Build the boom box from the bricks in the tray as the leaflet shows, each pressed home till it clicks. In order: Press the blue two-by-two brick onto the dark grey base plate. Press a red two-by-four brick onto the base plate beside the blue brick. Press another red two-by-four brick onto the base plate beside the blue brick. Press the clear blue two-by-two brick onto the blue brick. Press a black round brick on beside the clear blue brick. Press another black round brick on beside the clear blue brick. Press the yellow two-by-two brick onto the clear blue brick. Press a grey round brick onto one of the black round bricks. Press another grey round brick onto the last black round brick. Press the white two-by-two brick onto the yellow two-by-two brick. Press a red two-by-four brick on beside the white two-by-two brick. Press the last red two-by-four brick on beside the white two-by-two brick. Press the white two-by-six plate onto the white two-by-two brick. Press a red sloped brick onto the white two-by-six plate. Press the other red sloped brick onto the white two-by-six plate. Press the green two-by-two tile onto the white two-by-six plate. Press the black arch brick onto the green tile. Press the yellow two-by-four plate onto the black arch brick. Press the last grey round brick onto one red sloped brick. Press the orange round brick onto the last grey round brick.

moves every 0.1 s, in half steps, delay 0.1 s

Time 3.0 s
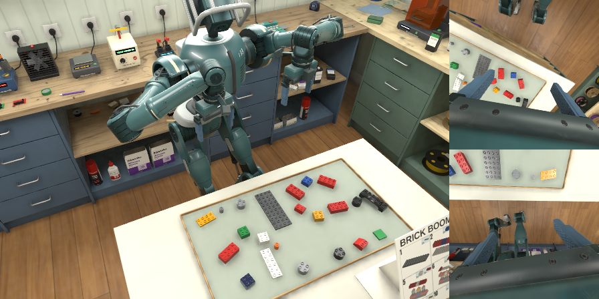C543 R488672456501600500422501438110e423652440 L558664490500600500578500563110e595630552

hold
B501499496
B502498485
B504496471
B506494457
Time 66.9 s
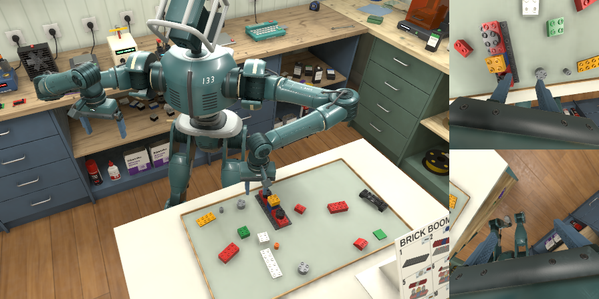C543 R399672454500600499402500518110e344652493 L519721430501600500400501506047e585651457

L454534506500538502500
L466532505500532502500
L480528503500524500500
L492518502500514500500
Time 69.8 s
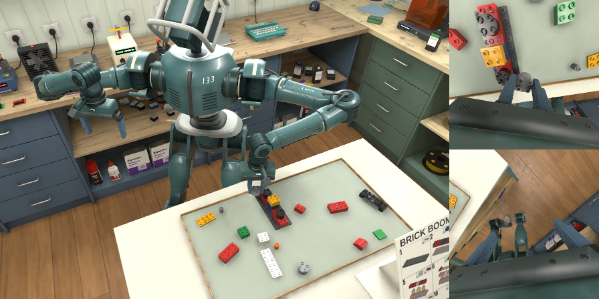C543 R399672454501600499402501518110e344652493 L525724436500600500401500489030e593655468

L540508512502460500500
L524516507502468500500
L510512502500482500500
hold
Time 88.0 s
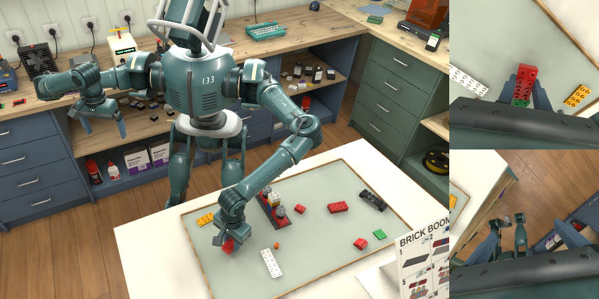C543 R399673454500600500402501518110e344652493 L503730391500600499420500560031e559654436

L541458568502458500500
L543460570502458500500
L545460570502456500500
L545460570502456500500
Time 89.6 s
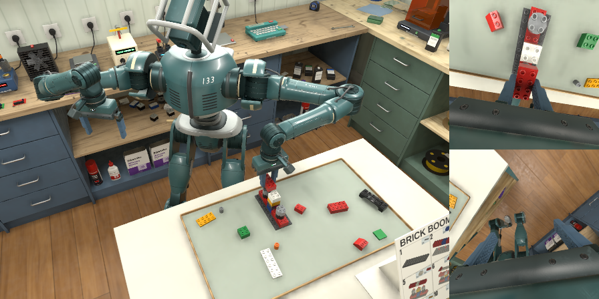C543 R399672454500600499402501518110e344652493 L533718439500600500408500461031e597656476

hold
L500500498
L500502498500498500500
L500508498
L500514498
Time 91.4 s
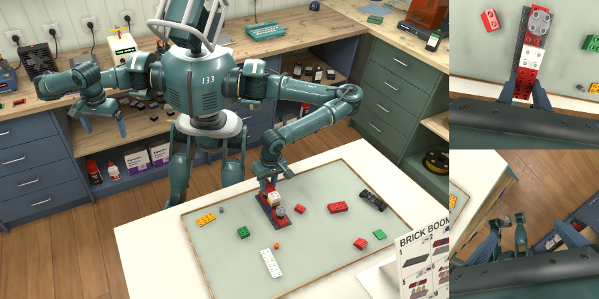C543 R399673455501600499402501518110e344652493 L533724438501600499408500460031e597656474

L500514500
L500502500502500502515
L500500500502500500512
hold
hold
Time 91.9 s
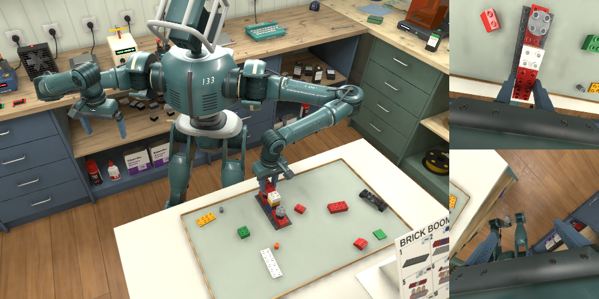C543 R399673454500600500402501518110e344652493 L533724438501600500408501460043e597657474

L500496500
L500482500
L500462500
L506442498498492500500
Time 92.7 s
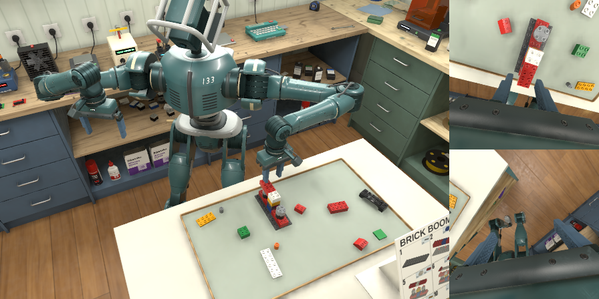C543 R399672454501600499402501518110e344652493 L539708437500600500417500445043e600658483

L583508485500452500500
L583522487502452500500
L581528487500454498500
L579530485500454498500
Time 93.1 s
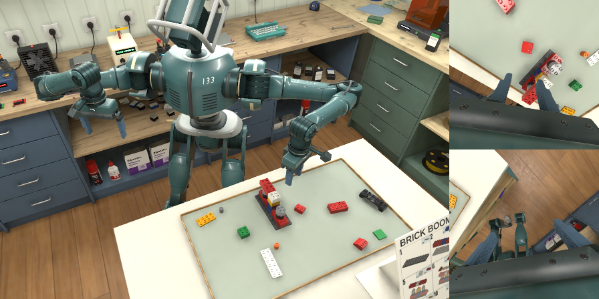C543 R399672454501600499402501518110e344652493 L557710434499600500442500419047e603664494

L577532487500454500500e503522536
L577534487500454500500
L577534487500452498500
L579536487500452498500
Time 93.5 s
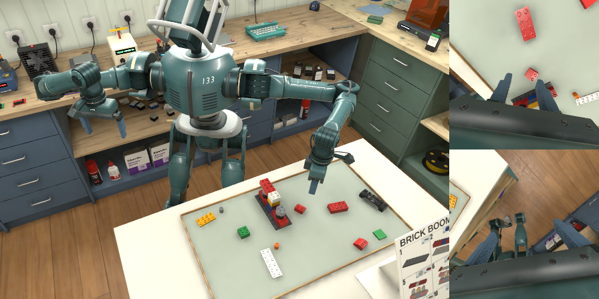C543 R399672454500600499402501518110e344652493 L574717431499600501474500403047e603667501

L577536487498454500500
L569536489498458500500
L558534490500462498500e500504504
L540532492500470498500e500504500
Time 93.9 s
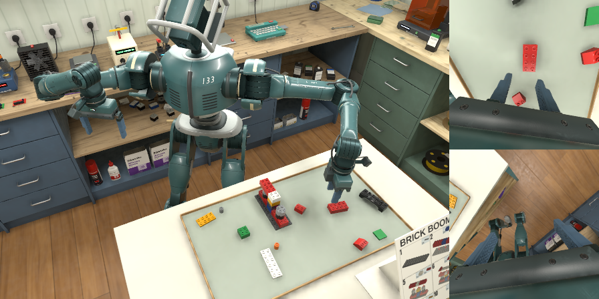C543 R399672454500600499402501518110e344652493 L591725429499600500509500400047e603668502

L522526495500480500500e500502500
L510516498500490500500
hold
hold
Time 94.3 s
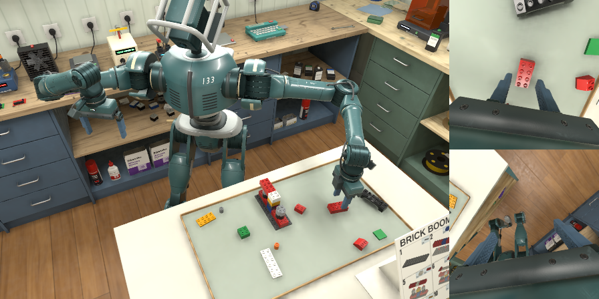C543 R399672454500600499402501518110e344652493 L595730428500600500522500402047e603668502

hold
L500516500
L498532500
L498536500
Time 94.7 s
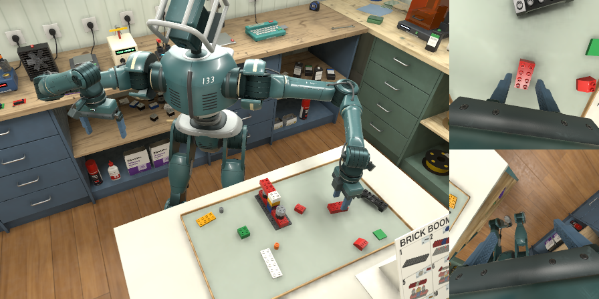C543 R399672454500600499402501518110e344652493 L595733428500600500522500402047e603667502

L498532500
L498526500
L500520500500500500475
L500510500
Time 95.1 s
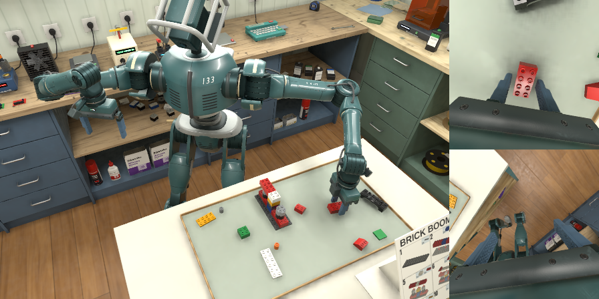C543 R399672454500600499402501518110e344652493 L595739428500600500522500402041e603667500

hold
hold
L500498500
L494482500
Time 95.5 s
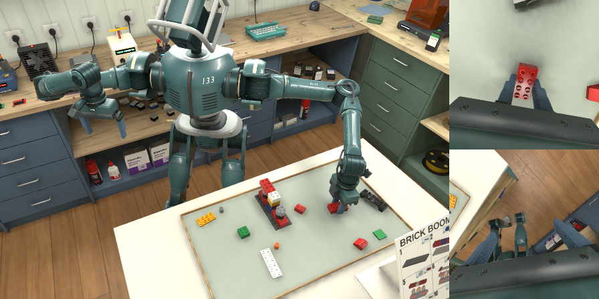C543 R399672454500600499402501518110e344652493 L595739428500600500522500402031e603667500

L484464497500504500500
L464456491500524500500
L445454486500546500500
L433454485500554500500
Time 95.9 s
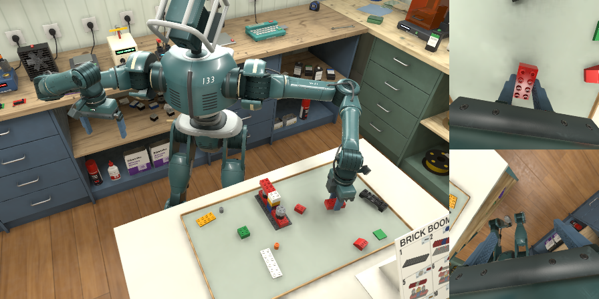C543 R399672454500600499402501518110e344652493 L587730426500600500504500400031e603666499

L429456485500556500500
L429460483500558500500
L427462483500558500500
L425464483500556500500
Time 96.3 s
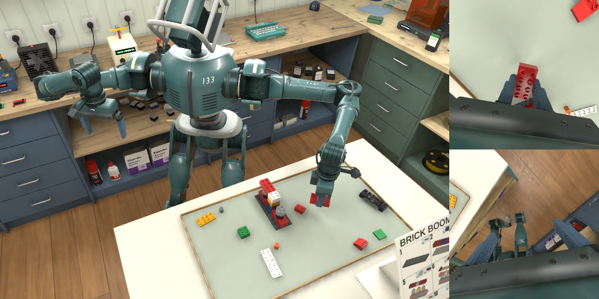C543 R399672454500600499402500518110e344652493 L571721423500600500460500408031e602662491

L425466483500556500500
L423472483502556500500
L421480481500556500500e478468443
L423492481500552502500
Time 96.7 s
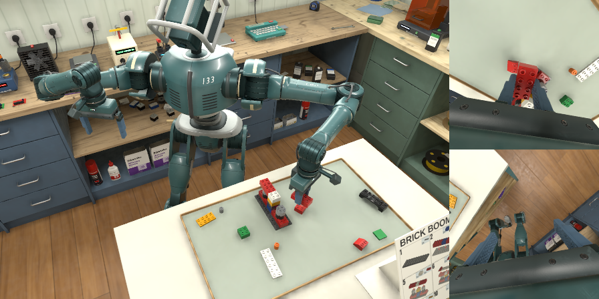C543 R399672454500600499402500518110e344652493 L554715418501600500425501434031e598656478

L431502485500548502500
L452516490500538500500
L472520493500528500500
L490514498500514502500
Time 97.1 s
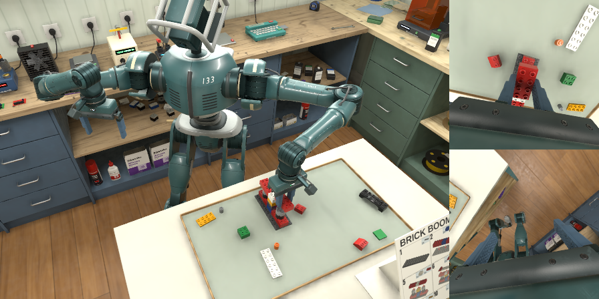C543 R399673454500600499402501518110e344652493 L542717416501600500409501459031e594653469

hold
hold
hold
L500502500
L500504500
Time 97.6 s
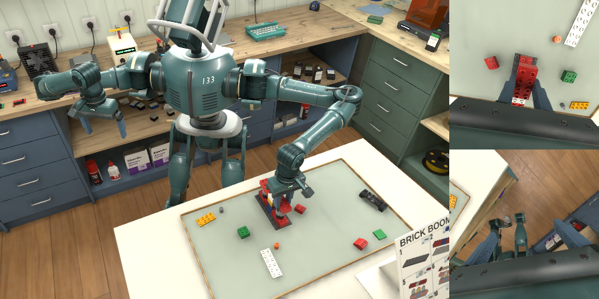C543 R399672454500600499402501518110e344652493 L542718416500600500408500460031e594653469

L500508502
L500514502
L500518502
L498516502
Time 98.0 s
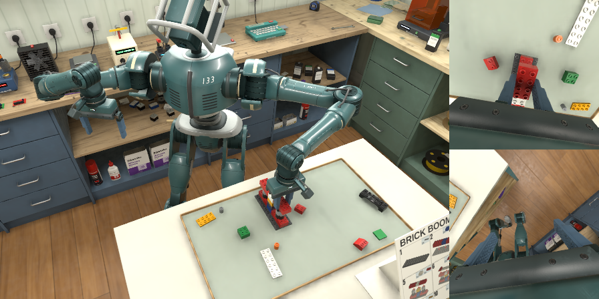C543 R399672454500600499402501518110e344652493 L542720416500600500408500460031e594654469

L498512502
L500508500
L500512500
L500518500
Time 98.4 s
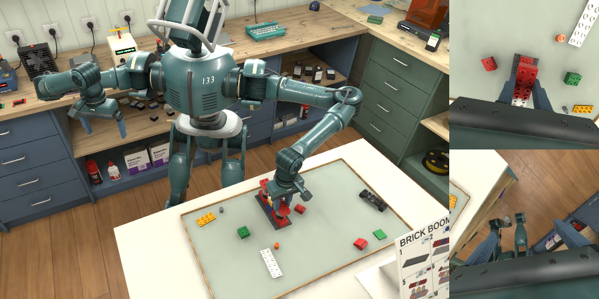C543 R399672454500600499402501518110e344652493 L542723416500600500408500460031e594654469

L500524500
L500526500
hold
hold
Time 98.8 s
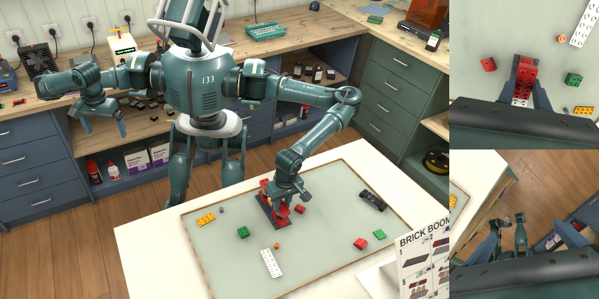C543 R399672455501600499402501518110e344652493 L542723416500600500408500460031e594655468

hold
L500514500
L500502500502500500514
L500500500500500500512
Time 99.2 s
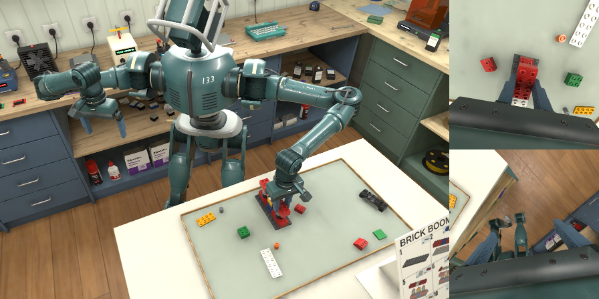C543 R399673454500600500402501518110e344652493 L542724416500600500408501460037e594655468

hold
hold
L500496500
L500482500
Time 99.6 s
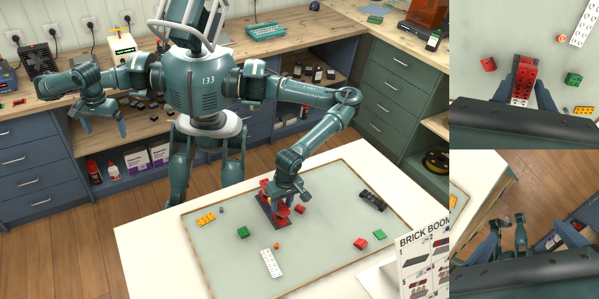C543 R399672454500600499402501518110e344652493 L542723416500600500408500460043e594655469

L500464498
L498448490
L493444474e489478484
L484468443500502500500e470470457
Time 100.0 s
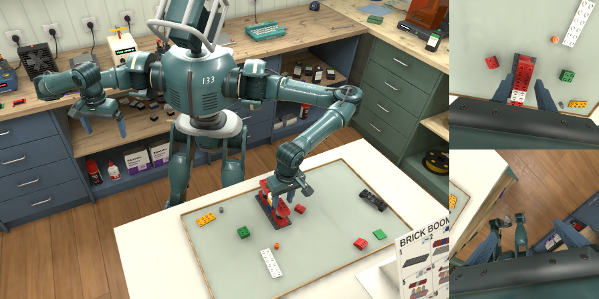C543 R399672454500600499402501518110e344652493 L541713414500600500408500460043e593652468

L477502415502504500504
L474528403502504500500
L474542405500504500500
L476546411498504500500
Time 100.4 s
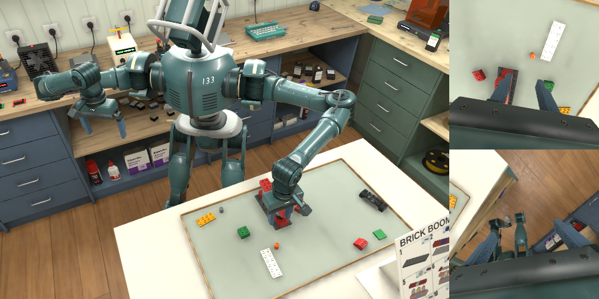C543 R399672454500600499402500518110e344652493 L536717394500600501407501463047e581649452

L477544419498504500500
L481540431
L484538447498502500500
L491534466
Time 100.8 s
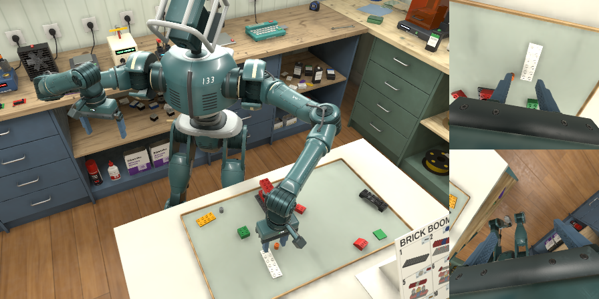C543 R399672454500600499402500518110e344652493 L532726379500600501406501465047e568653441

L497528482
L498516492
hold
hold
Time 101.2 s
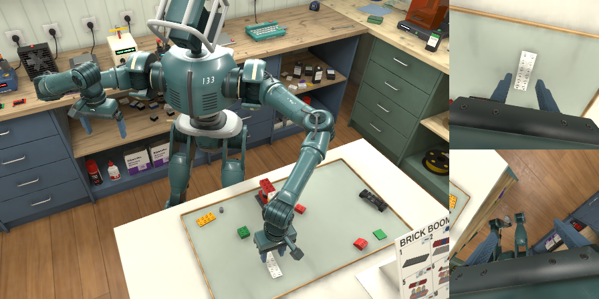C543 R399672454500600499402501518110e344652493 L531730376500600501406500465047e566656439

hold
L502516500
L502532500
L500538500500502500500
L500536500
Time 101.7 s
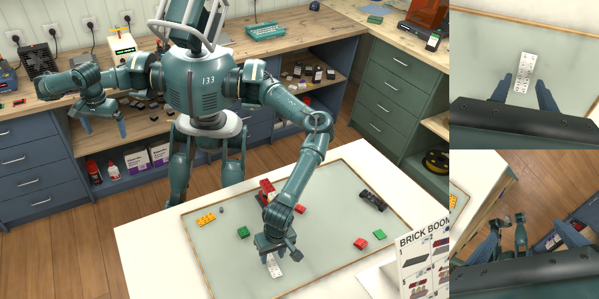C543 R399672454500600499402501518110e344652493 L531734376500600500406500465047e565658439

L500526500e494504498
L500518500
L498508500
L500506502500500500475
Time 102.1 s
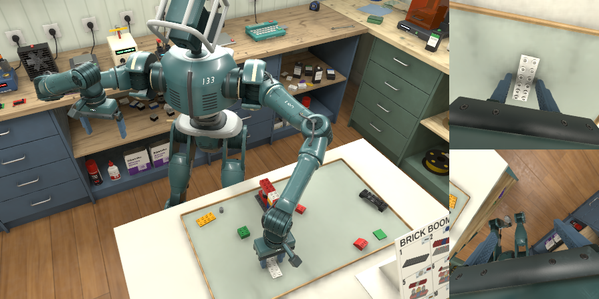C543 R399672454500600500402501518110e344652493 L531739376500600500406500466047e564659438

hold
hold
hold
hold
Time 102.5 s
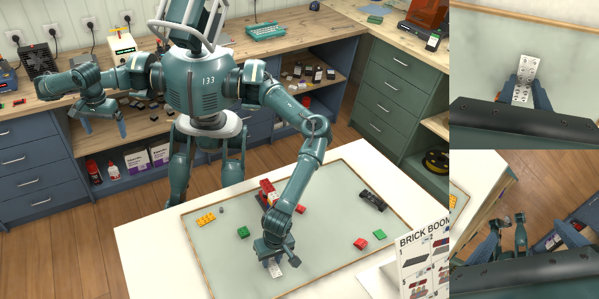C543 R399672454500600499402501518110e344652493 L531740376500600500406500466031e564659438

hold
L500496500
L500480502
L502460508
L503442524500498500500
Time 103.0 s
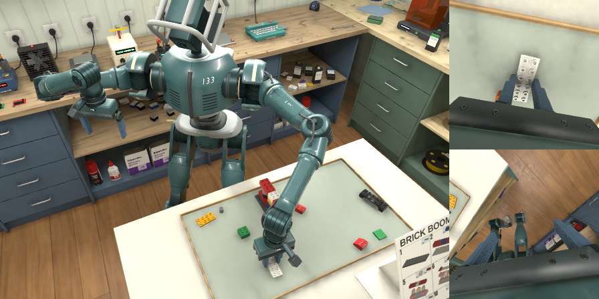C543 R399672454500600500402501518110e344652493 L531737377500600500406500466031e566657439

L504428540
L507420562502498500500
L511422581502496500500
L514442601
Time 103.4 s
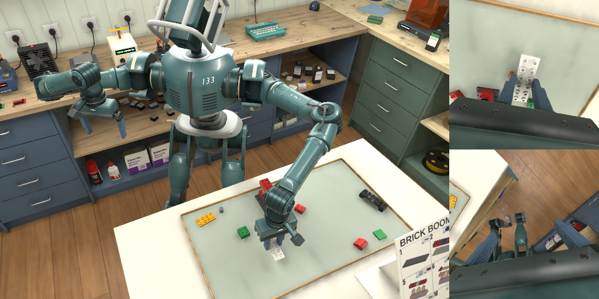C543 R399673454501600500402501518110e344652493 L533721387500600500407500464031e577649449

L515466613502496500500
L515486615e559504570
L513496611502498500500
L510504596502498500500
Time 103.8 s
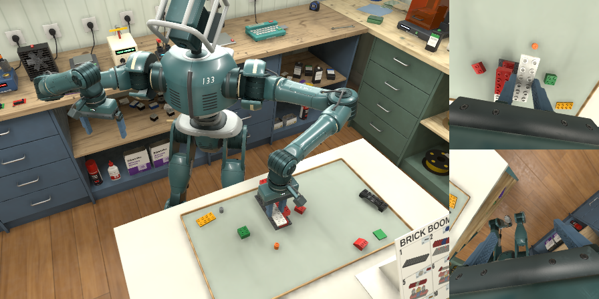C543 R399672454501600499402501518110e344652493 L536714411500600499407500462031e591650465

L509508578
L506516552502498500500
L505520530
L501514514
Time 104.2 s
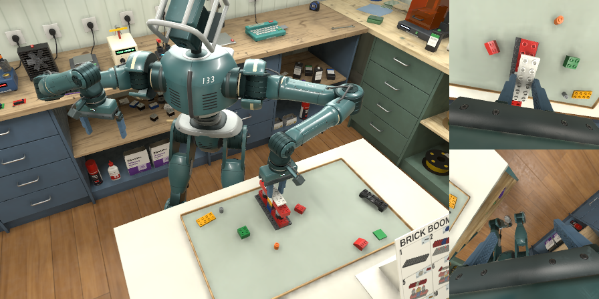C543 R399672454500600499402501518110e344652493 L537716426500600499408500461031e596654473

hold
hold
hold
L500512500
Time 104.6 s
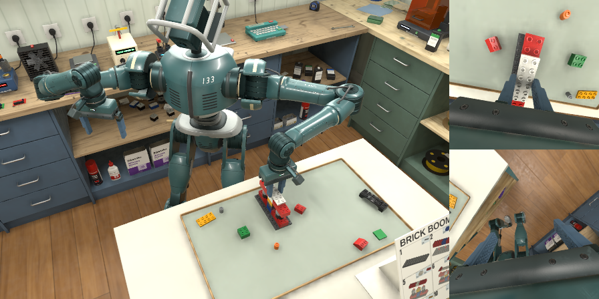C543 R399672454500600499402501518110e344652493 L537717427500600500408500461031e596654473

L500524500
L500524500
L500532500
L500538500
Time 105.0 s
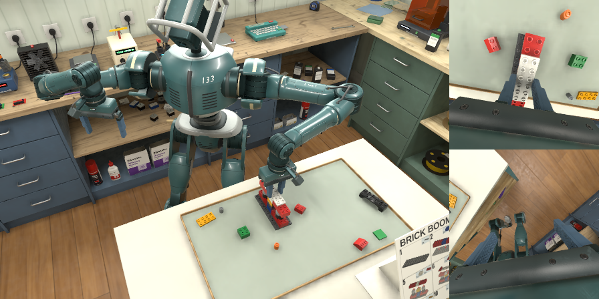C543 R399672455501600499402501518110e344652493 L537719427500600499408500461031e596655473

L500538502
L500534502
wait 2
L500518500
L500504500502498502514
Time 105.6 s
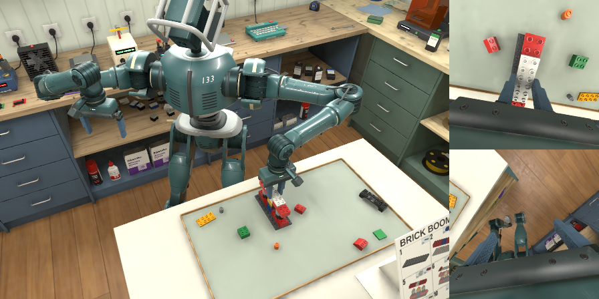C543 R399673455501600499402501518110e344652493 L537720427501600499408500461031e596655473

L500500502502498502512
L500500502502500500500
hold
L500496500
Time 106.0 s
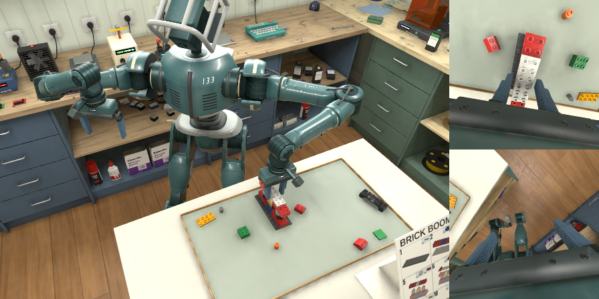C543 R399672454500600499402501518110e344652493 L537720427500600500408500460043e596655473

L500482498
L504466498500502500500
L520460501500508500500
L538464502500518500500
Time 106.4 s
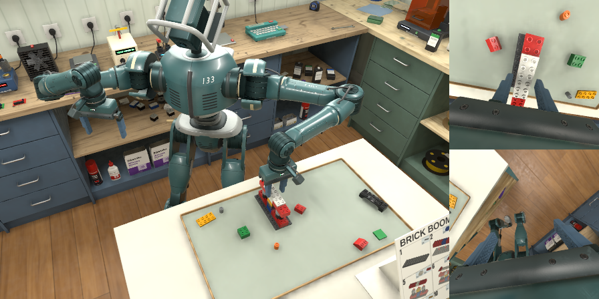C543 R399672454500600499402501518110e344652493 L538714427500600500408500462043e597655475

L550486500500534500500
L556508498500550500504
L556522498500556500500
L552528500500556500500
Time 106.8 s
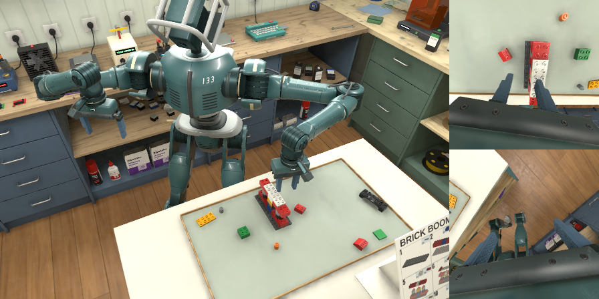C543 R399672454500600499402501518110e344652493 L550713427500600500400500490047e600659484

L548534500500556500500
L544538500500556498500
L534544499500556500500
L522550501500554500500
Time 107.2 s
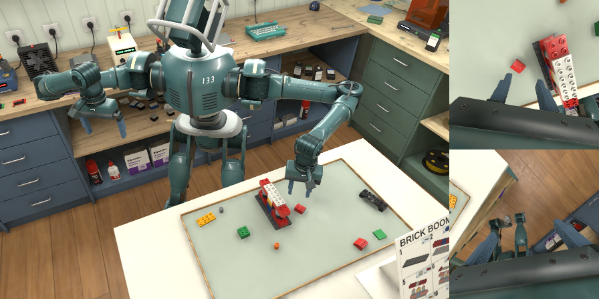C543 R399672454500600499402501518110e344652493 L560720427500600500406500533047e602661489

L512546500498546500500
L504536500498536500500
L500518500500518500500
L498504500500506500500
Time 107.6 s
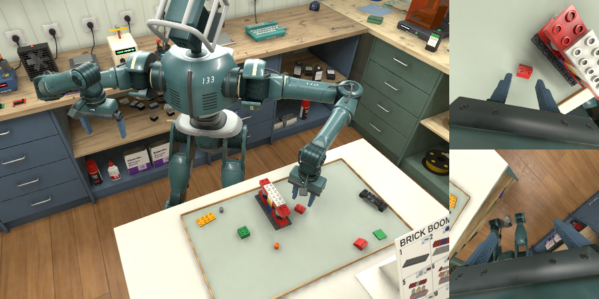C543 R399672454500600499402501518110e344652493 L562730427500600500420500560047e602662489

L500500500
hold
L500502500
L500516500
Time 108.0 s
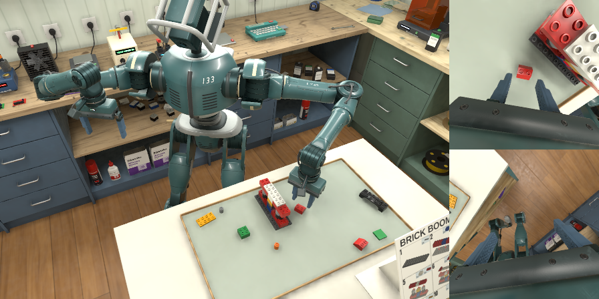C543 R399672454500600499402501518110e344652493 L562730427500600500421500561047e602662490

L500530500
L500534500
L500532500
L502526500
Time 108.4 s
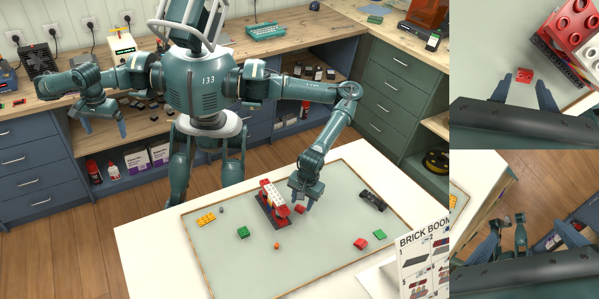C543 R399672454500600499402501518110e344652493 L562736427500600500421500561047e601662488

L502520500500500500475
L500510500
hold
hold
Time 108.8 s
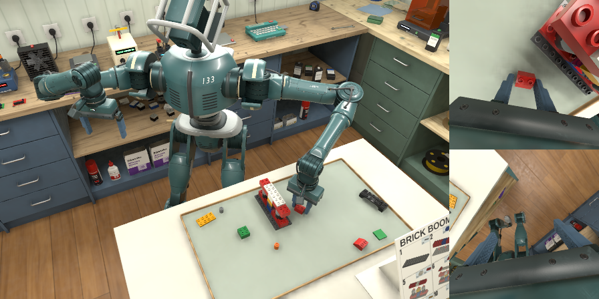C543 R399672454500600499402501518110e344652493 L562739427500600500421500561031e601662487

hold
hold
L500496500
L496480502500498500500
L492460504500494500500
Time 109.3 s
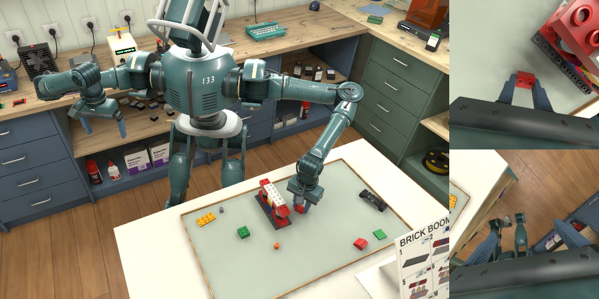C543 R399672454500600499402501518110e344652493 L562738427500600500421500561031e601662488

L480444509500476500500
L467434515500460500500
L461430518502452500500
L457432522502448500500
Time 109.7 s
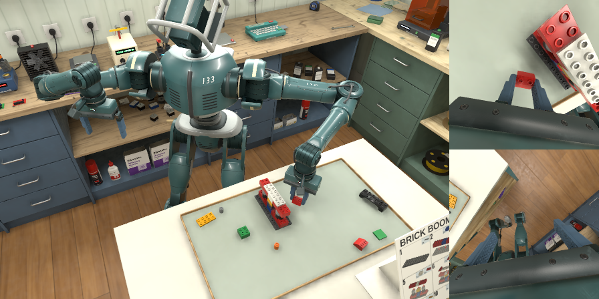C543 R399672454500600499402501518110e344652493 L557725430500600499409500542031e602661489

L453438524502450500500
L447444526502450500500
L439458530500450500500
L433474531500450500500
